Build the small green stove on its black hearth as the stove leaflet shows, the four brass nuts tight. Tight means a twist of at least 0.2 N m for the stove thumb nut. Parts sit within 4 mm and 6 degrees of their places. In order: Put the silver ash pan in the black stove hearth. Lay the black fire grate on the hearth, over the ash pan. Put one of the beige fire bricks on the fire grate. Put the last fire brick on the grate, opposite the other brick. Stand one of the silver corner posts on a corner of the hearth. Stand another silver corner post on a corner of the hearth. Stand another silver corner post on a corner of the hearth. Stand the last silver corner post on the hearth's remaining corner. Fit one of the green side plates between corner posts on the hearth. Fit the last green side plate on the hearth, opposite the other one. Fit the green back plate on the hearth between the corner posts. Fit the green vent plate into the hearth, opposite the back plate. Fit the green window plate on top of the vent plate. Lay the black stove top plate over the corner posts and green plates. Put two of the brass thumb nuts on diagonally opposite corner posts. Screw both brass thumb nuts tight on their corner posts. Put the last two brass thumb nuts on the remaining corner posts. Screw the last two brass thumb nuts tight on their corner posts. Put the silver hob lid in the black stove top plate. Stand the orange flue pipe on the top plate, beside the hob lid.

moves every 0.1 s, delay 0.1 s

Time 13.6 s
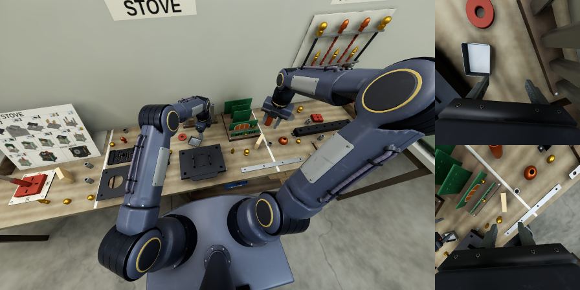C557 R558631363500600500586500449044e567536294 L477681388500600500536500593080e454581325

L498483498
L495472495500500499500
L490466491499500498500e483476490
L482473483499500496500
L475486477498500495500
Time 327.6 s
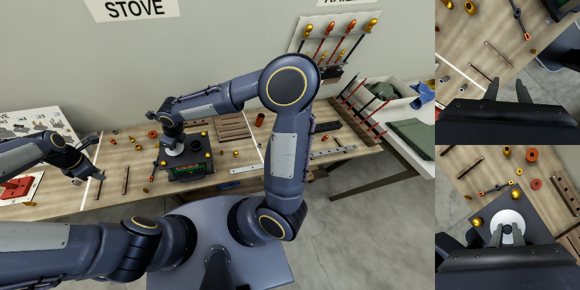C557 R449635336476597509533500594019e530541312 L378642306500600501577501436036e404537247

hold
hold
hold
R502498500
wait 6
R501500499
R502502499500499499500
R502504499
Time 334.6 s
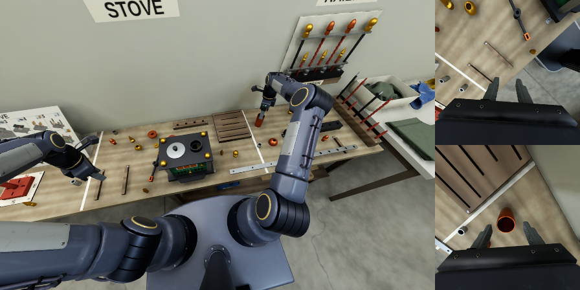C557 R566665412500600500538500592068e569577339 L378642306500600501577501436036e403537247

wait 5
R499499499
hold
hold
hold
R500500499
R500502499
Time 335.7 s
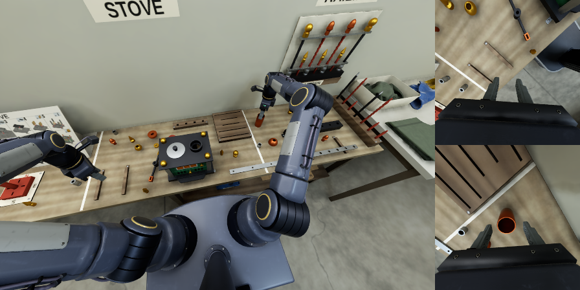C557 R566665412500600500538500592068e569577339 L378642306500600501577501436036e403537247

R500503498
R500504498
R500504498
R500505498
R500504498
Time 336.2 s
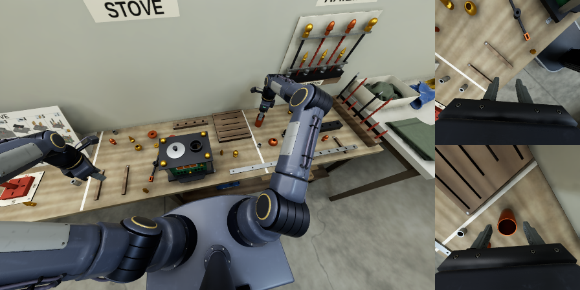C557 R566667412500600500538500592068e569578339 L378642306500600501577501436036e403537247

R500505499501501499500
R500505499
R499505499500500500500
R500504499
R500504499
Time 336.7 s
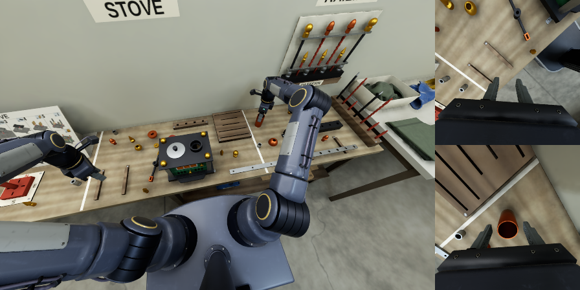C557 R566670412500600500539500592068e569579340 L378642306500600501577501436036e403537247

R500505499
R500505499
R500505499
R500505499
R501504499
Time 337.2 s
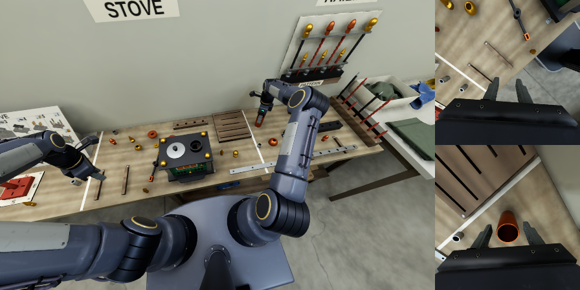C557 R565673412500600500539500592068e569580341 L378642306500600501577501436036e403537247

R501503499
R500502499
hold
hold
R500499500500500500471
hold
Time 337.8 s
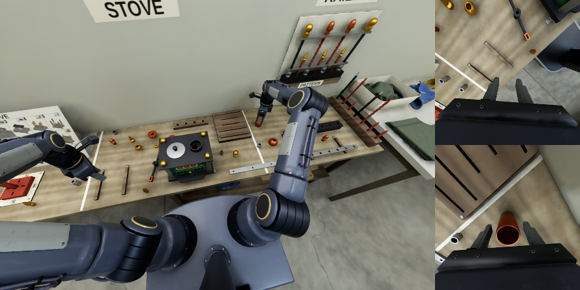C557 R566675411500600500539500592068e569581341 L378642306500600501577501436036e403537247

R500499499
hold
hold
hold
hold
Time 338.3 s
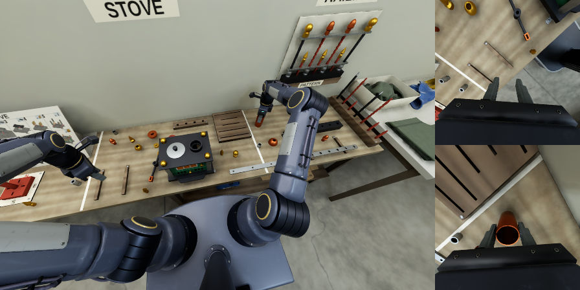C557 R566675412500600500539500592045e569581341 L378642306500600501577501436036e403537247

hold
R500499499500500500492
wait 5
R500491499
R500481499
R500466499
R499456498
R496450496
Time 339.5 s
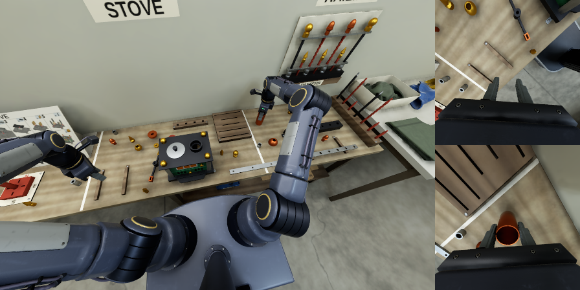C557 R566667411500600500539500592045e569577339 L378642306500600501577501436036e403537247

R492452493
R485455488
R479458483500499500500e498473482
R470461476
R464466470
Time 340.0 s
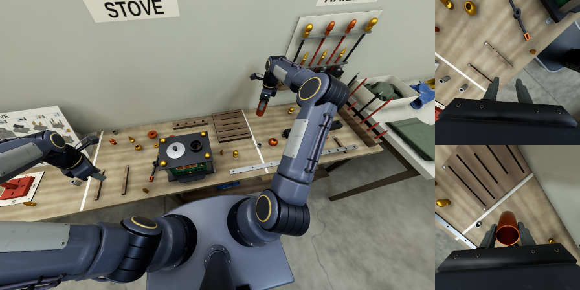C557 R559642407500600500538499592045e567563331 L378642306500600501577501436036e403537247

R457471466500499500500
R454477463
R453483463499499500500
R451486462
R451487461500499501500
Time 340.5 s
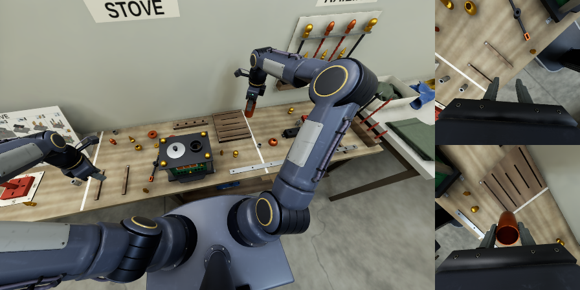C557 R536628389501600501537499593045e562548318 L378642306500600501577501436036e403537247

R452488462500498501500
R452488462
R452488462499499500500
R453487462
R452487462500499500500
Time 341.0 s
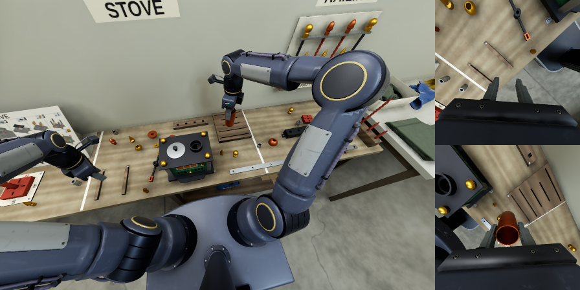C557 R509622369500600500535500594045e556540310 L378642306500600501577501436036e403537247

R451487461
R453489463500499500500
R456490465500498501500
R460492467
R469499474
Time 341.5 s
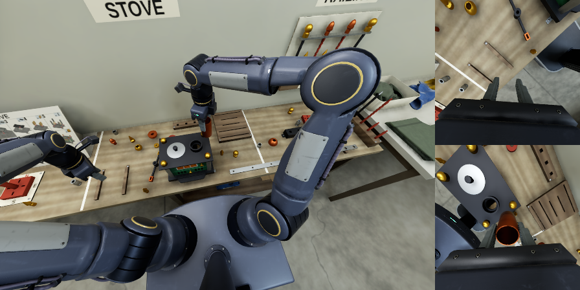C557 R483616349501600501533499594045e546537307 L378642306500600501577501436036e404537247

R480508483
R490512491
R498511497
R501506499
R502502500
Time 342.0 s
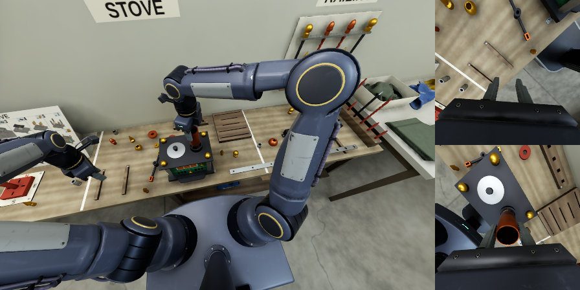C557 R473619341500600500533500595045e540538308 L378642306500600501577501436036e404537247

hold
hold
R501499499
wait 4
R502499500
hold
hold
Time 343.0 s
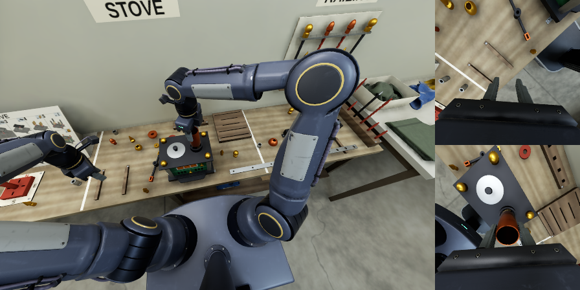C557 R473620341500600500533500594045e540538308 L378642306500600501577501436036e404537247

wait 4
R501500499
R501503499499499500500
R502505499
R501504499
R501504499500500501500
R501505499
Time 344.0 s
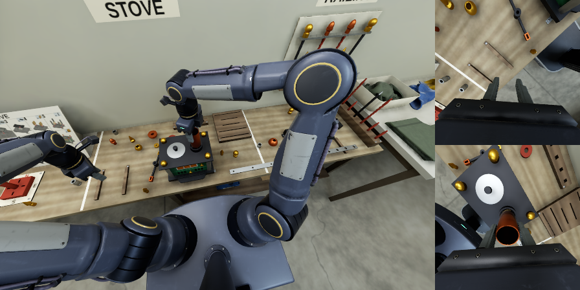C557 R473622341500600499532500595045e540538309 L378642306500600501577501436036e404537247

R501505499
R501505499
R501504499
R502505499
R502505499
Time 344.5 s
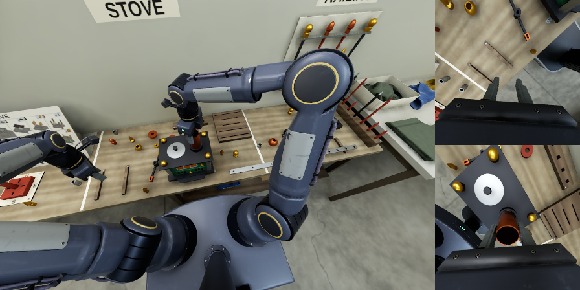C557 R473625341499600500532501595045e540539310 L378642306500600501577501436036e404537247

R502505499
R502504499
R502504499
R502505499
R501504499
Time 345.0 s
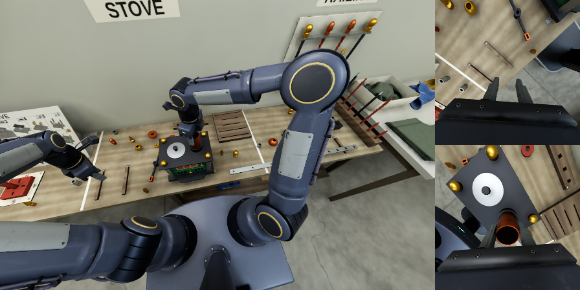C557 R473628341499600500532501595045e539539310 L378642306500600501577501436036e404537247

R501502499
hold
hold
R502501499500500500517
hold
hold
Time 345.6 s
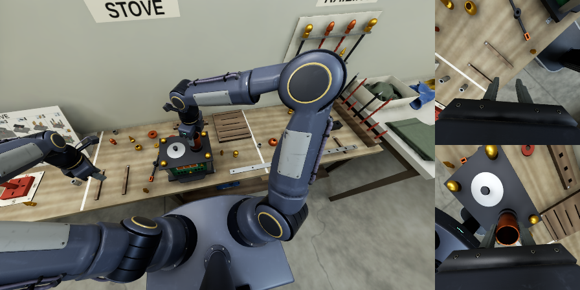C557 R473629341499600500532501595045e539539311 L378642306500600501577501436036e404537247

R501500499
hold
hold
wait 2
R501492499
R502483499
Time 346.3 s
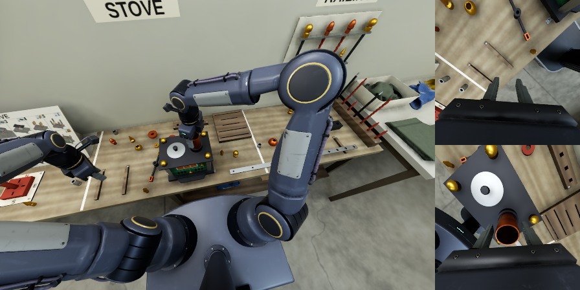C557 R473628341499600499532501595062e539539311 L378642306500600501577501436036e404537247

R505472499
R511464499
R523466498
R534476496
R546492495
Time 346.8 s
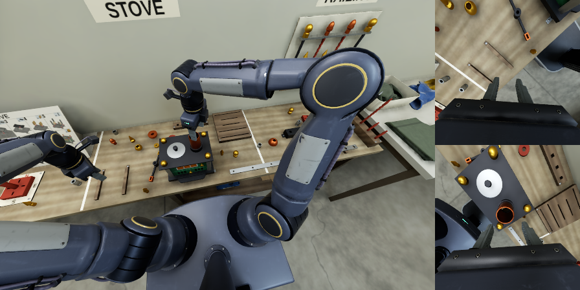C557 R480614340499600500532501595062e545536305 L378642306500600501577500436036e404537247

R554505495500500499500
R557514495
R555518495
R555520494
R550518494
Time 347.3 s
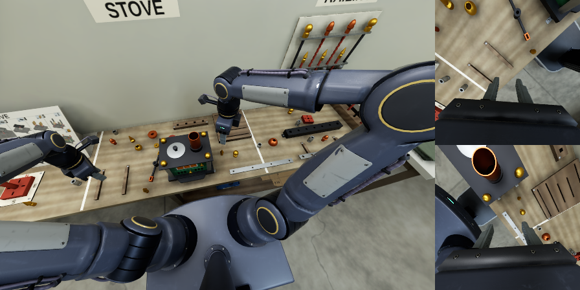C557 R511620337500600500532500595062e564533287 L378642306500600501577500436036e403537247

R542515495
R535512497
R524508498
R514504498
R507502498
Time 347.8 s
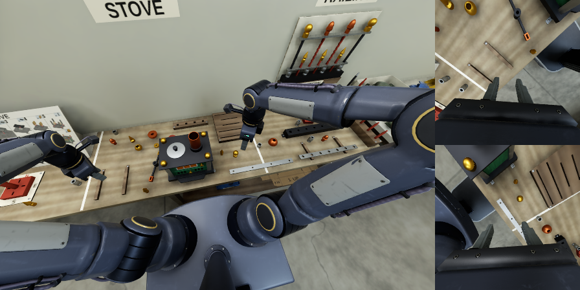C557 R527626336500600500532500595062e569532280 L378642306500600501577501436036e403537247

hold
hold
hold
hold
hold
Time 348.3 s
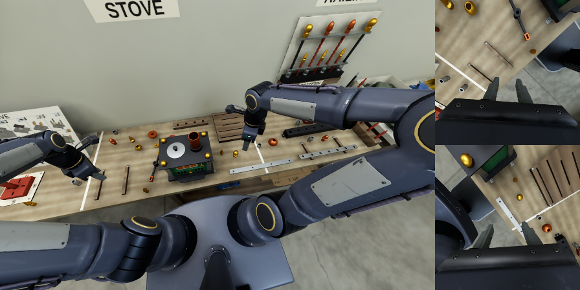C557 R528627336500600500532500595062e569532279 L378642306500600501577501436036e403537247

hold
hold
hold
hold
hold
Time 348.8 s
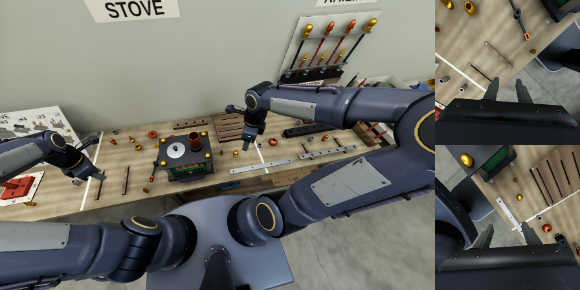C557 R528627336500600500532500595062e569532279 L378642306500600501577501436036e403537247

done
